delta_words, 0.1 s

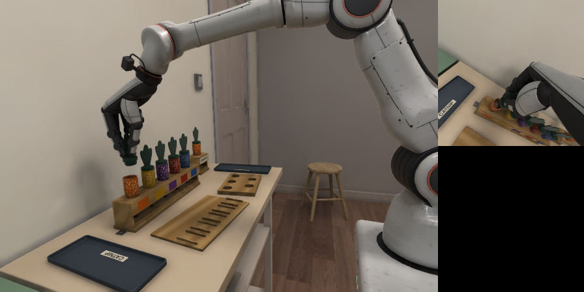R -253 128 666, 2 100 0, -92 2 39, 0, tips 21 55 176, 33 72 178, 8 74 177, -14 61 79, -31 59 72. Base. Camera 1103, -1 19 98, 100 4 0

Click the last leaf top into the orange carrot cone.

R left 3 down 22 near 2 ccw 1 tipleft 1t503524491i497486494m500490495r499500500l501500500 B500500500
